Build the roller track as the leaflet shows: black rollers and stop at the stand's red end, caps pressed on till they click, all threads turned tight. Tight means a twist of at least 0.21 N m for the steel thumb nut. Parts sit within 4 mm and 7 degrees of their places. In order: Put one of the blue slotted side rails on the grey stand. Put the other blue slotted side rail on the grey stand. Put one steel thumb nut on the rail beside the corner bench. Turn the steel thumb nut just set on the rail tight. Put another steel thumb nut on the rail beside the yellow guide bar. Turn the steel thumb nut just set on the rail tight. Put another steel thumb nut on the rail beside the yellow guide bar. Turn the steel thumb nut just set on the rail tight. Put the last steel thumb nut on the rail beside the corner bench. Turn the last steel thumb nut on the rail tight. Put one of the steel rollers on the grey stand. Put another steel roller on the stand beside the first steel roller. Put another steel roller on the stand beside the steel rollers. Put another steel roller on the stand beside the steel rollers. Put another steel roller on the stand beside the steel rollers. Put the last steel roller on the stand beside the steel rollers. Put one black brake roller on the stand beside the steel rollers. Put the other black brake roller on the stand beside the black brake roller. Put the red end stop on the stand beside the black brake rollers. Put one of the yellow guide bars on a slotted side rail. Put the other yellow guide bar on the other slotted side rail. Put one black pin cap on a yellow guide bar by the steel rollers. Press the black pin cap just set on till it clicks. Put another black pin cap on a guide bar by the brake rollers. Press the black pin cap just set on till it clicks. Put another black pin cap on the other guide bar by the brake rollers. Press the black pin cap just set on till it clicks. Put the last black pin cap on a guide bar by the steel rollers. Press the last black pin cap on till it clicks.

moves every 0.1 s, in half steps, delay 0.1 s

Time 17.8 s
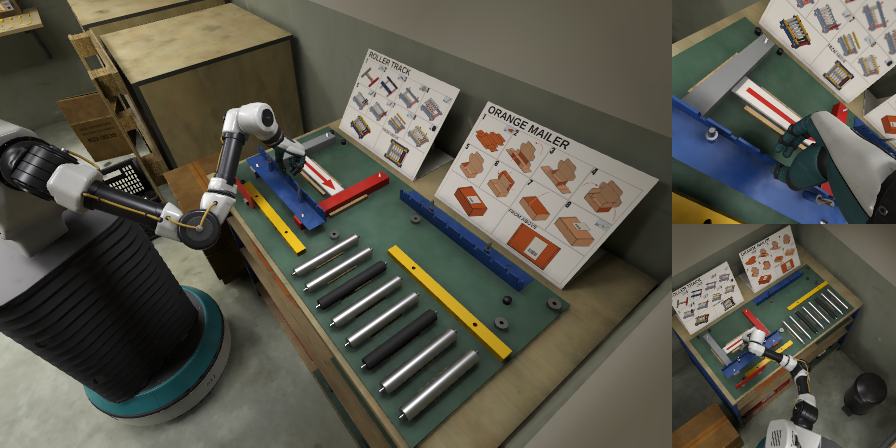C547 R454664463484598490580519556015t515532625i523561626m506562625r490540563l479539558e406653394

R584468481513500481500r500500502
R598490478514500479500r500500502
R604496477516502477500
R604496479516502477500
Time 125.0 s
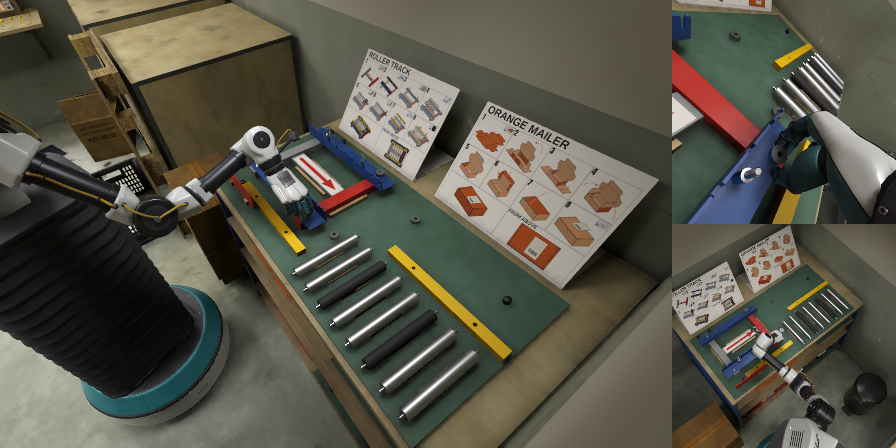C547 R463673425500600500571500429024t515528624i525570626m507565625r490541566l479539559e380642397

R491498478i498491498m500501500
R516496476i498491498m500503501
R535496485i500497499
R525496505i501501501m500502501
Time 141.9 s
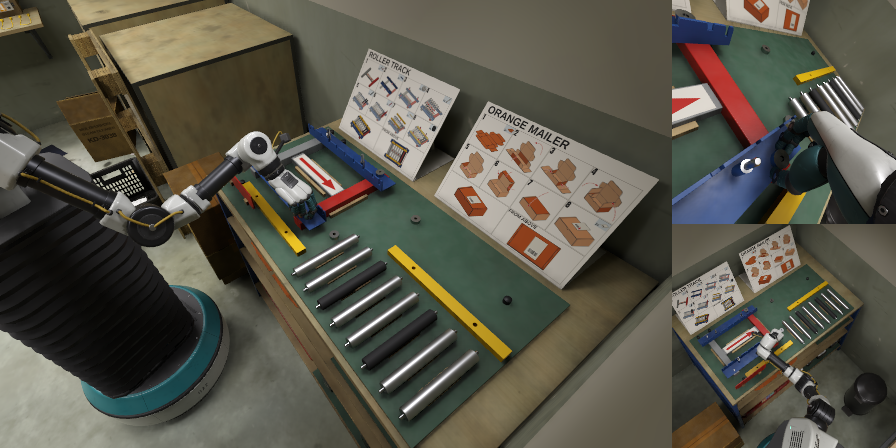C547 R465674426500600500587500450024t515527625i524565626m507566626r490541566l479539559e380643390

R498496501500518500500t500501500i500498500m500499500
R496496501500530500500t501516496i499492498m499494497r500500499l500500499
R496496501500538500500t503531488i498484494m499487493r500500497l500500497
R498496501500538500500t504532488i497484494m499485493
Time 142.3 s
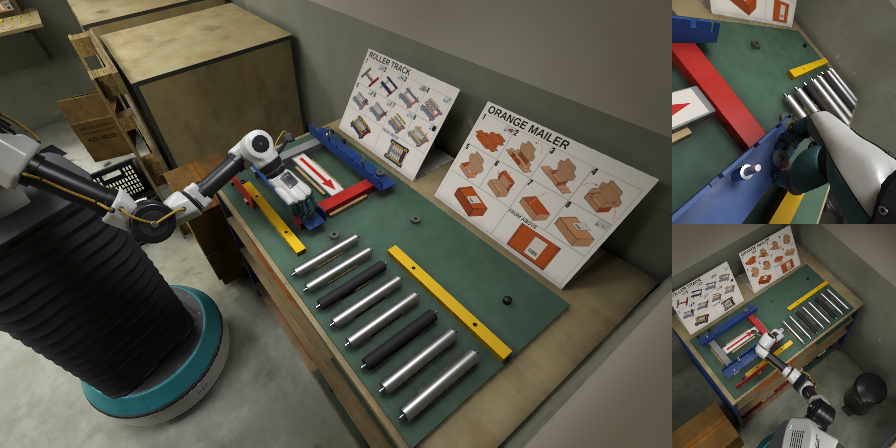C547 R465674426500600500580500440021t514527625i524564626m507563626r490541566l479539559e381642394

R497496499500538500500t506529489m499485493r500500497
R497496499500538500500t509532487i496484494m499483492r500500497l501501498
R497496499500538500500t512536484i497482493m499481491l501501498
R496494499500540500500t514538482i497482492m499480490r500500497l501501498
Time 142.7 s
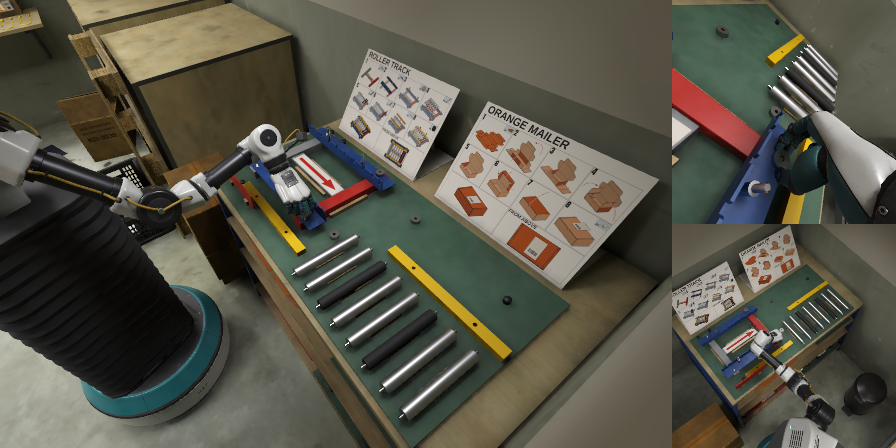C547 R466674426500600500560500420018t508530624i524561625m506563625r490541562l479540556e383639403

R496496499500540500500t515538482i497483493r500500497l500500498
R495496497498538501500t516538482m498479489l500500498
R492494496499528503500m498477488r500501497l500500498
R492494496500520500500
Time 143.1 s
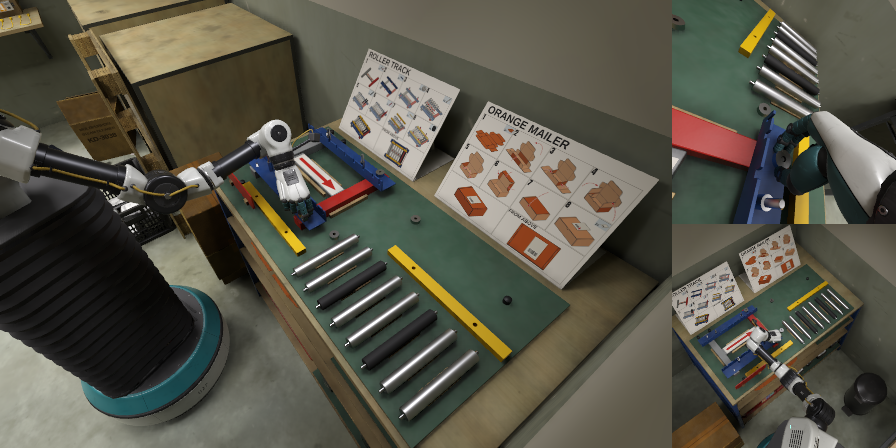C547 R466674426500600500536500407017t510531623i525559624m508565626r490541559l479540553e386634411

R494496495500516500500
R495496497500514500500t515537482m493476488r500501498l500501499
R493494498500514500500
R492496496501514502500t518537482
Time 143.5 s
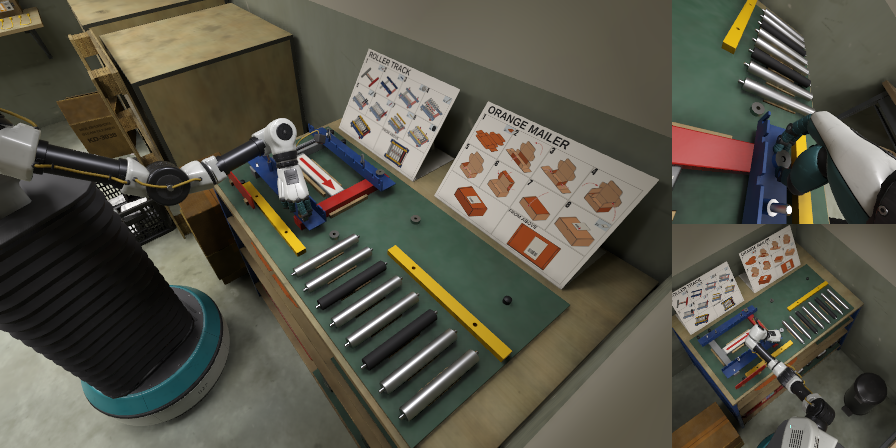C547 R466674426500600500525500403016t509531623i525558624m510566625r490542557l479541552e387631414

R494494495501514502500m501479490r499501499
R494494495500516500500
R494494495500516500500i495484492m502481490
R495494497500514500500
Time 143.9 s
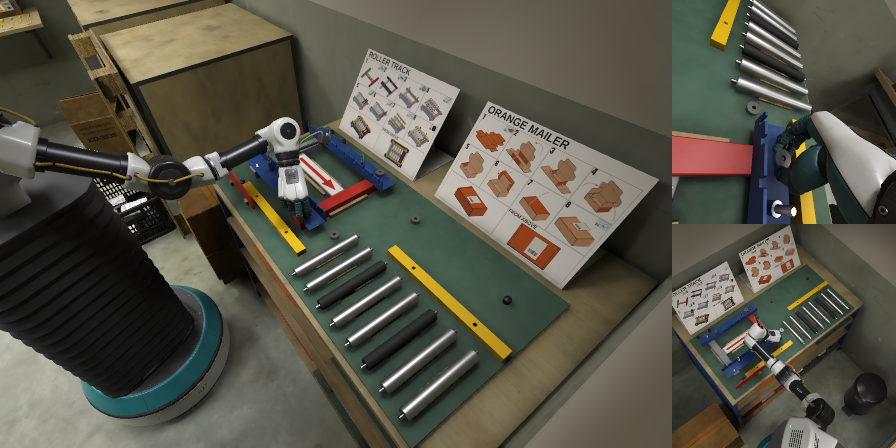C547 R466674426500600500515500401015t510531623i526559625m505563625r490543556l478541551e388628416

R495496497500514500500t518537481i494483492m500479489
R494494495500514500500
R494494495500510500500
Rt518537481m504481490
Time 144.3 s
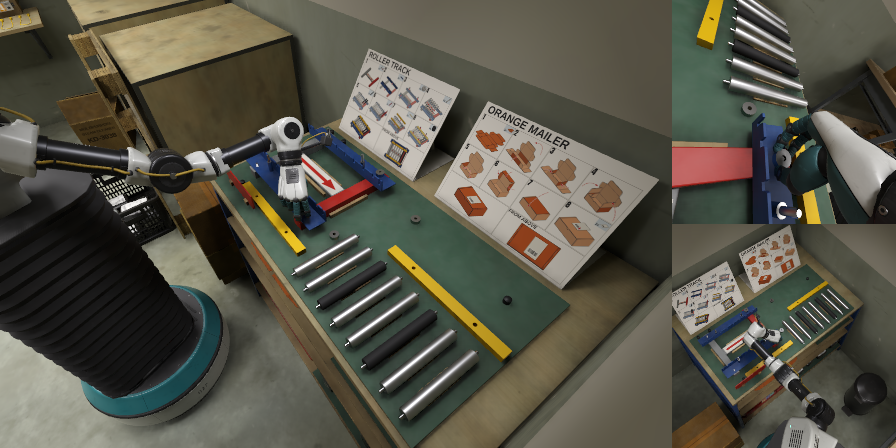C547 R466674426500600500507500400015t510531623i525559624m501563625r489543556l478541551e390625418

R495494497500500500500
hold
hold
Rt517537481i494480491m499479489
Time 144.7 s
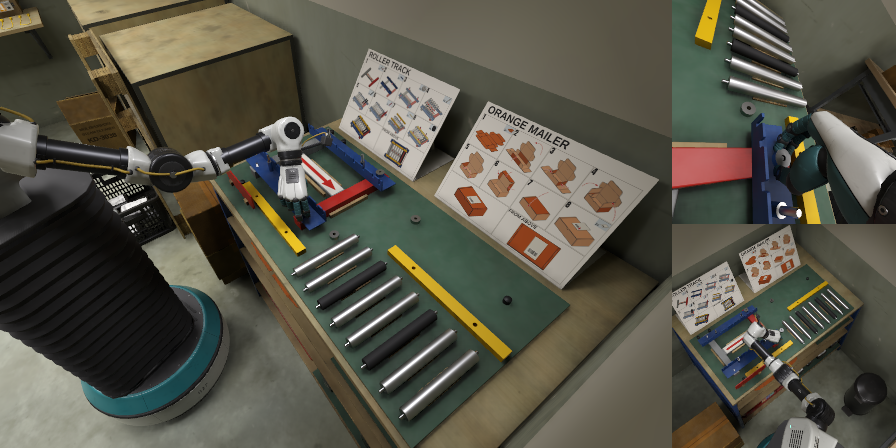C547 R466674426500600500507500400016t512531623i526560625m506564625r489543556l478541551e390625418

hold
Rt514531487i496483493m500483492
Rt506512497i500493498m503492497
Rt500499500i503500500m504501500
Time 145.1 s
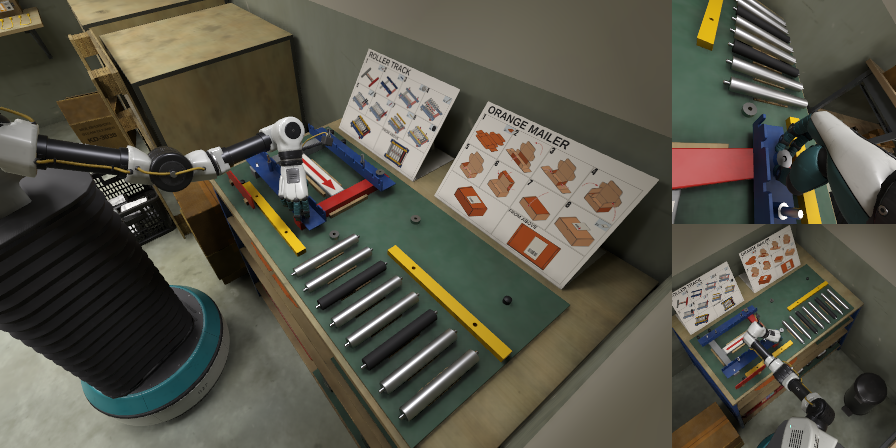C547 R466674426500600500507500400016t512531623i523561625m501563625r489543556l478541551e390625419

Rt500497500i501503500m502503500
Rt500496499i500505500m501505500
Rt502493500i499509500m501508500r500499502l501498502
R496496501t503494500i498509500m501506500r500498506l501498506
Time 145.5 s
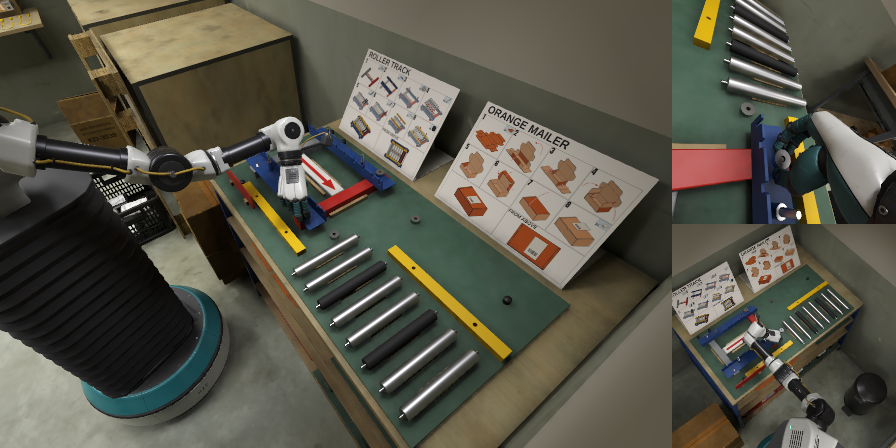C547 R466674426500600500506500400023t512527624i526563625m505566625r489543556l478541551e390624419

Rt502497501i498505500m501502500r500499504l500499504
R496496501500498500500m501499500r500499506l500499503
R496486499500482500500r500499505l500500502
R495474497499464498500t501501500
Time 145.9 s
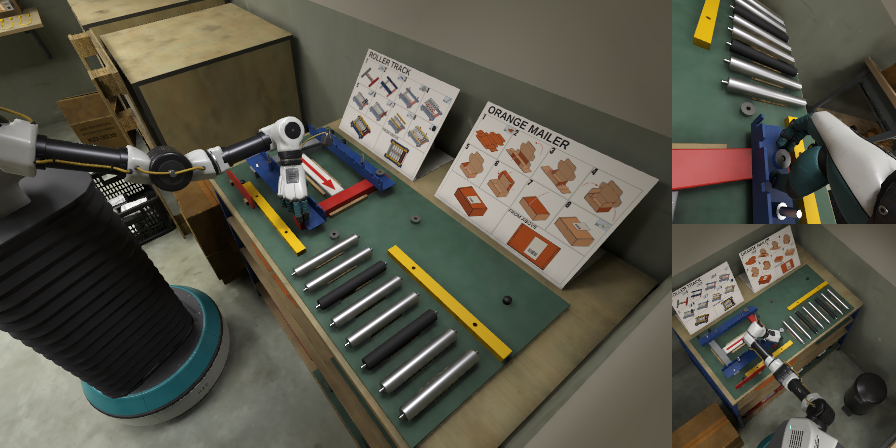C547 R466674426500600500506500400034t514522624i524571625m506571625r490541561l478540556e390624419

R494450495499454498500l501500502
R496430495500454500500t501499500i500501500m500501500r500500501
R510426497500452500500l501500502
R523440499500450500500
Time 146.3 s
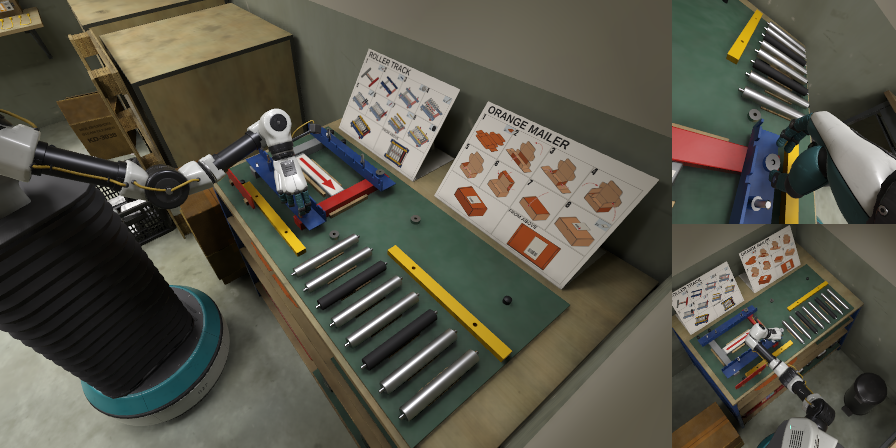C547 R466665426500600500536500407033t515523624i524571625m506571625r490540565l479539558e387632410

R533456498500446500500
R534468495500446500500
R533474492499448498500
R530476488499448498500
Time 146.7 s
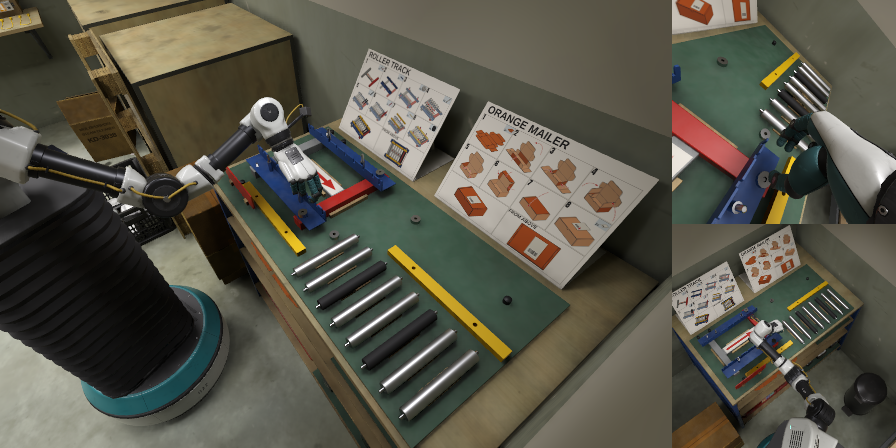C547 R472655425500600500569500428035t515522624i524572625m506572625r490540566l479539559e389632403

R527480487500446500500
R525484488500448500500
R525486486502448499500
R522490485502448499500
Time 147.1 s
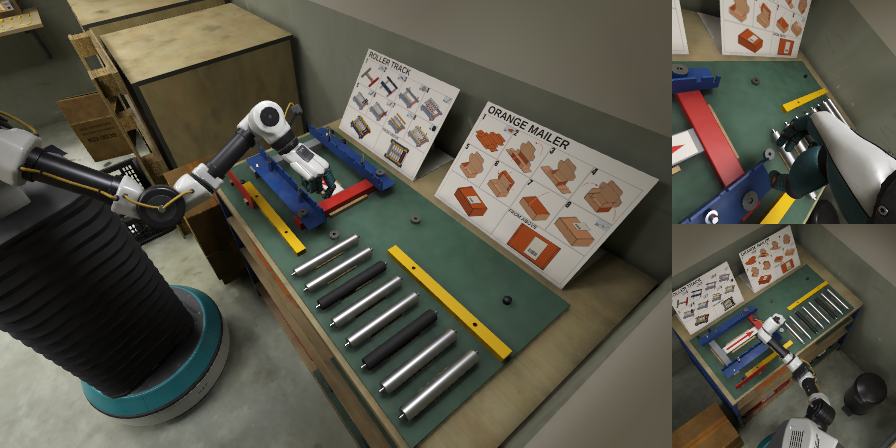C547 R479652423500600500592500460035t515522624i524572625m506572625r490540566l479539559e392631391

R519492481501446497500
R515494481499446498500
R512498477500448500500
R512500477502448499500
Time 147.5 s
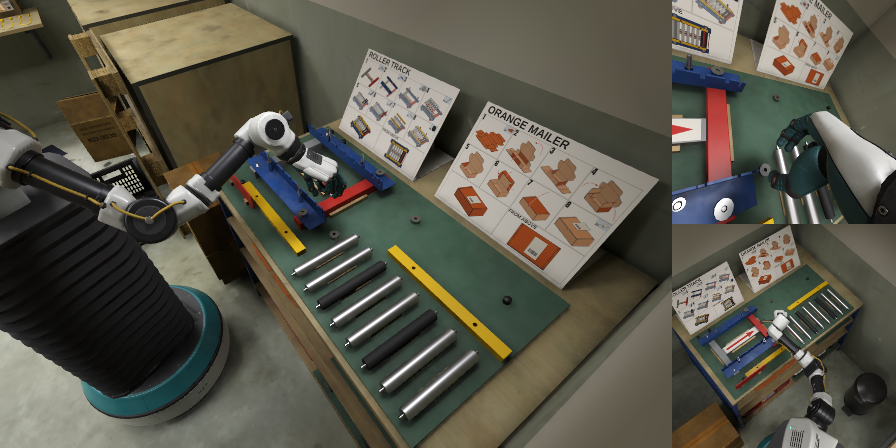C547 R484651419500600499600500498035t515522624i524572625m506572625r490540566l479539559e395626376

R509504476502448499500
R506508473500448500500
R504510472500450500500
R500510475502456499500
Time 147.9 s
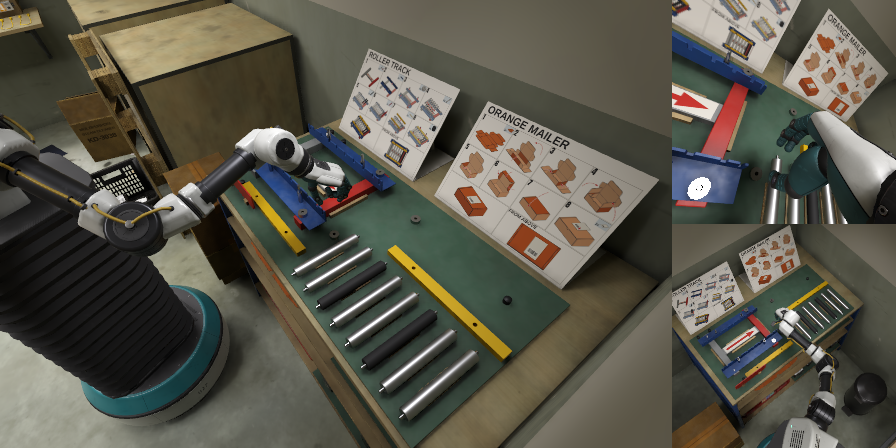C547 R487653414500600500593500537035t515522624i524572625m506572625r490540566l479539559e396617362

R497506484502474499500
hold
hold
R498496501500500500500
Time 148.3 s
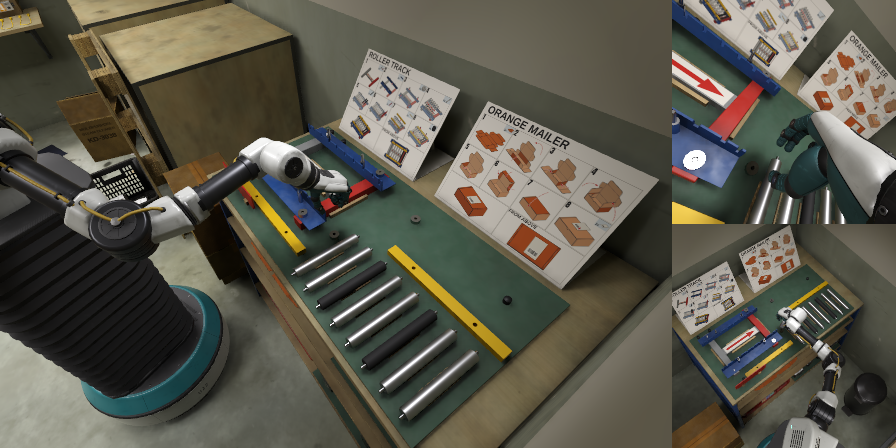C547 R487655410500600500583500556035t515522624i524572625m506572625r490540566l479539559e397612356

hold
hold
hold
hold
R496524501
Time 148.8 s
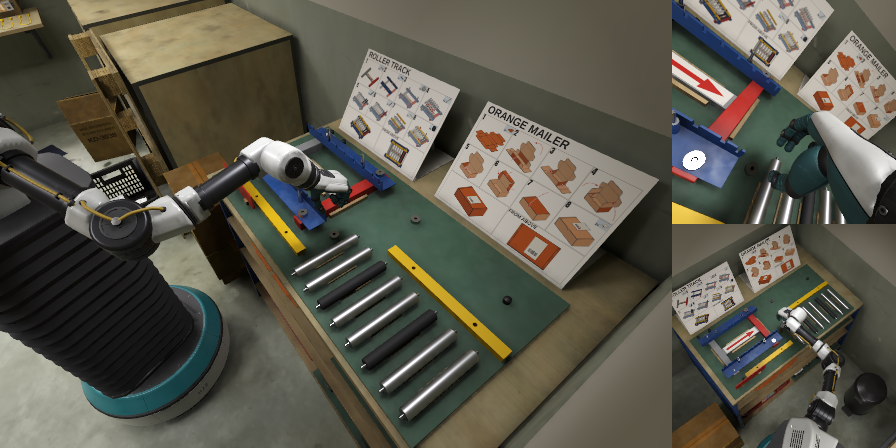C547 R487655410500600500583500556035t515522624i524572625m506572625r490540566l479539559e397612357

R496554501
R496574501
R498578501
R498578501
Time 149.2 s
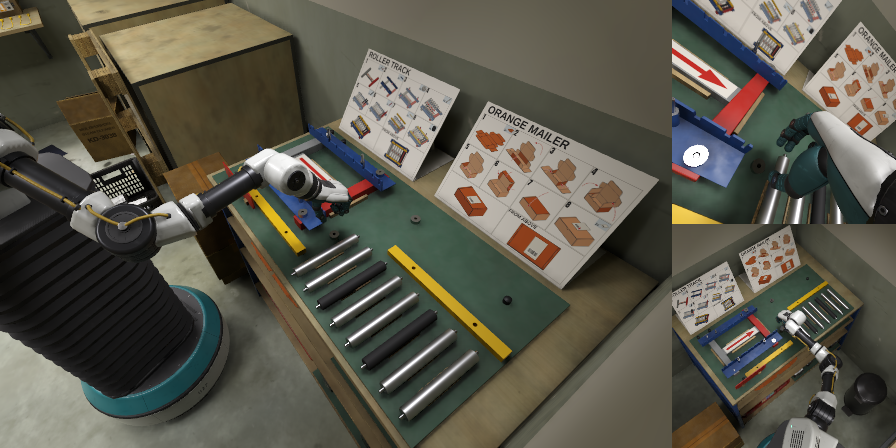C547 R487665411500600500583500556035t515522624i524572625m506572625r490540566l479539559e395618360

R498566501
R496548501
R496530499t500505500i500497500m500495500
R497514499
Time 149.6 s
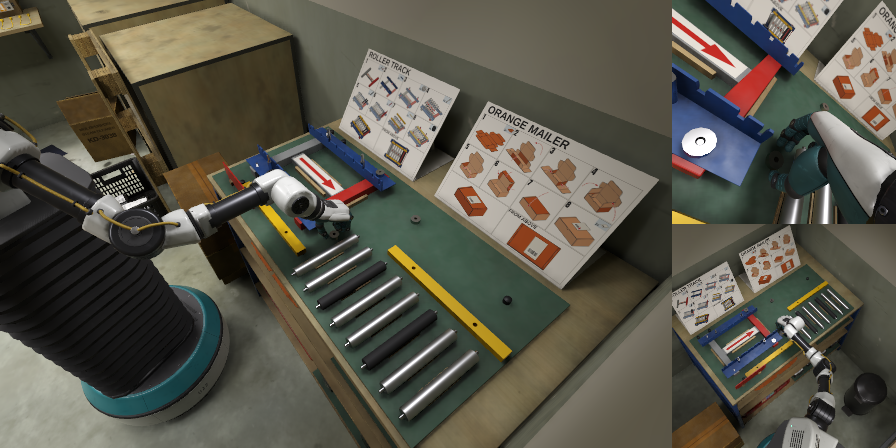C547 R487680411500600500583500556035t515522624i524572625m506572625r490540566l479539559e393625366

R496504499i500497500
R497498499t500504500i500497500m500495500
Rt500504500i500497500m500495500
Ri500497500m500495500
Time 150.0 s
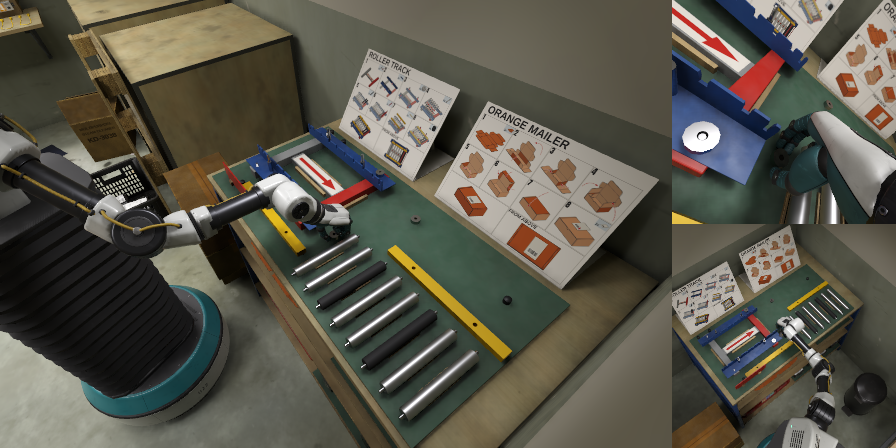C547 R487683411500600500583500556026t515527624i524568625m506566625r490540566l479539559e393626368

Rt500499500i500497501m500501500
Rt500501500i500501501m500499500
Rt500506499i499500500m500497499
Rt501511497i499498498m500494498r500500497l500500497
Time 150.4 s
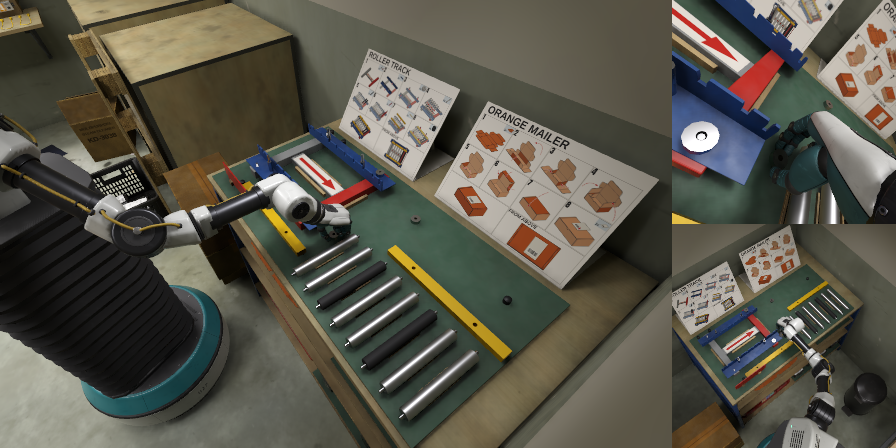C547 R487683411500600500583500556023t515527625i524566626m506565626r490540566l479539559e393626368

Rt500509498i499497499m500496498
Rt500508498i500496499m500495498l501500497
R496492501r500500497l501501498
R496470499t500508498m499494498l501501498
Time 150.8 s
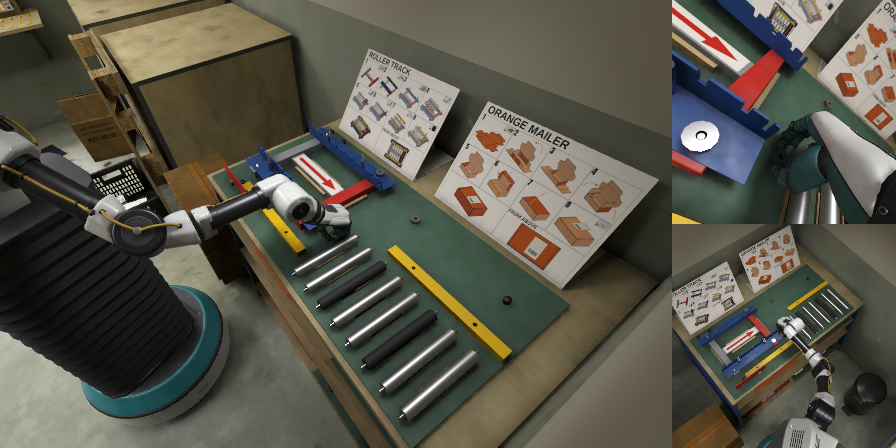C547 R487683411500600500583500556021t515530624i523567625m507564625r490540563l479539556e393626368

R496442499r500500497l500500498
R496414499i499496499r500501497l500500498
R497400503500498500500t501509498l500500498
R498408526500484500500t501510498i499495499r500501497l500501498
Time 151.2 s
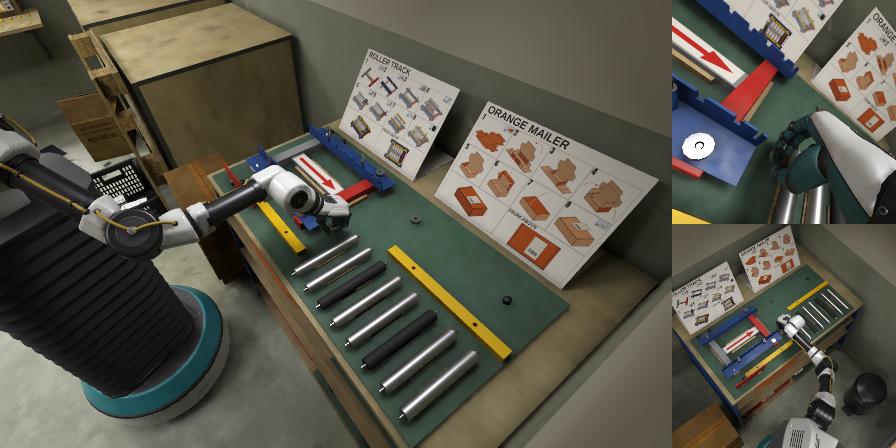C547 R487673411500600500583500556020t515530624i524566625m506562625r490540560l479540554e394622363

R495428552500468500500l500501498
R486448574500456500500r500501498
R475462586500450500500t501510497l500501499
R461472590500448500500
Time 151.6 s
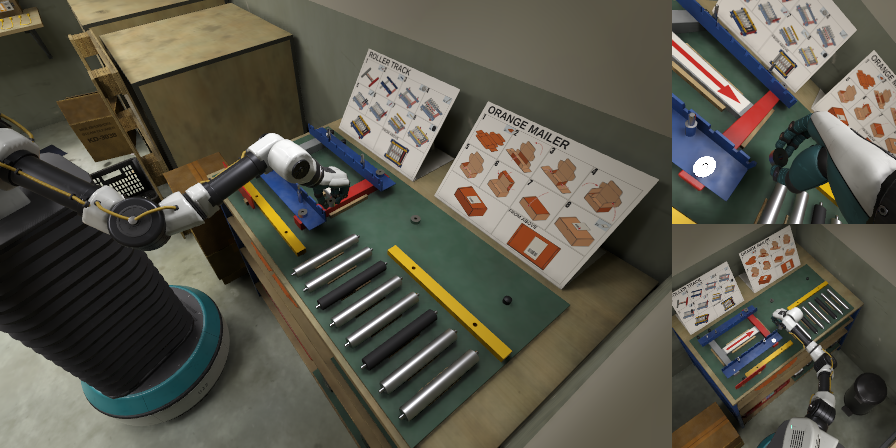C547 R486657420501600500570500572020t515530624i524566625m506562625r490541557l478541552e398618368

R451476591500450500500t501511497r500501499
R442480588500452500500
R436484583500454500500t500511497r500501499
R429488581500456500500
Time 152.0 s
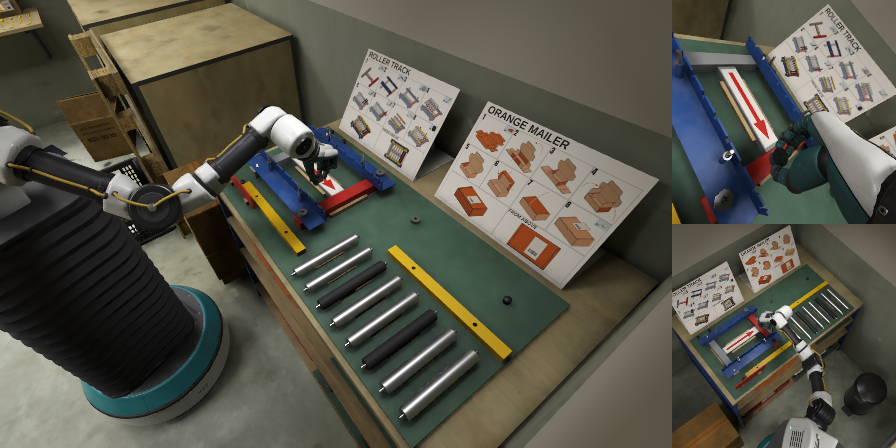C547 R477653440500600500539500592019t515530624i524566625m506562625r490542556l478542551e399620382

R426492578500458500500
R423494575500462500500
R422496571500464500500
R419498570500466500500
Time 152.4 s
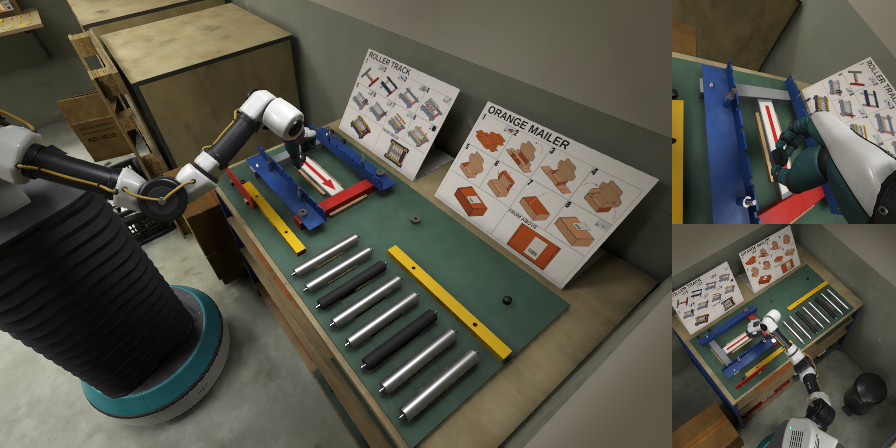C547 R462652457501600500508500600019t515530624i524566625m506563625r490543556l478542551e397624392

R419500568501466502500
R418502566501468502500
R415504564500470500500
R415504563500472500500
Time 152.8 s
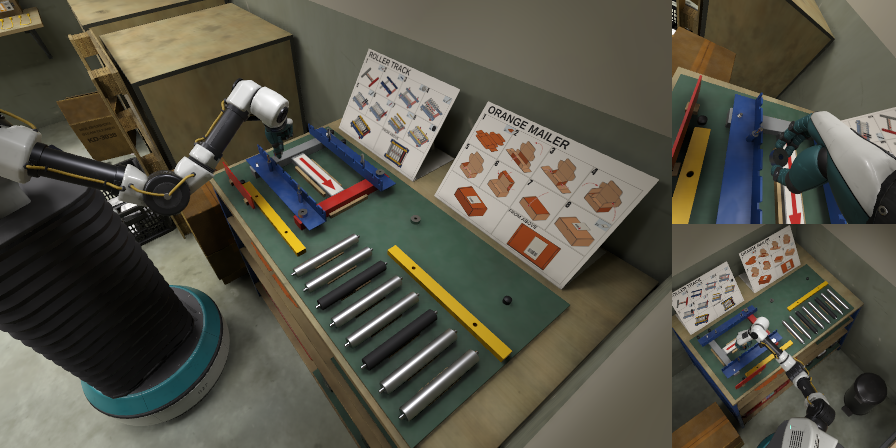C547 R445652472500600500483500599019t515530624i524566625m506563625r490543556l478542551e392629403

R414504559500472500500
R422504552500476500500
R437506541500482500500
R462502525500488500500
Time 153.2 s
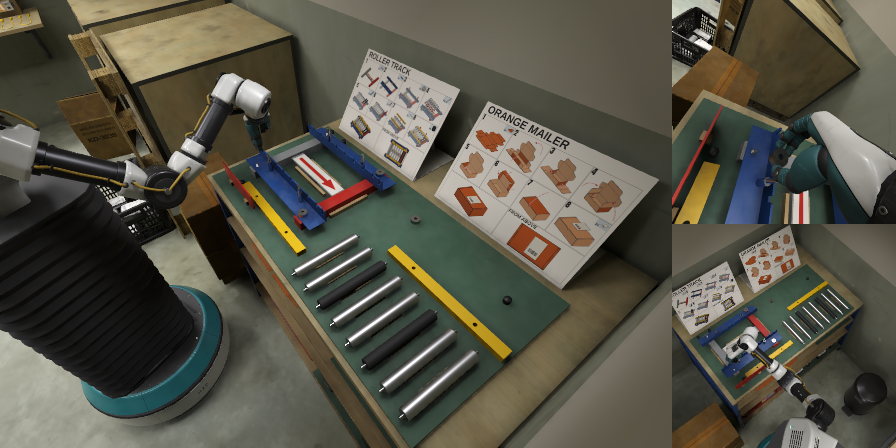C547 R428654484501600500464500593019t515530624i524566625m506563625r490543556l478542551e383634415

hold
R497496499
hold
R497498499
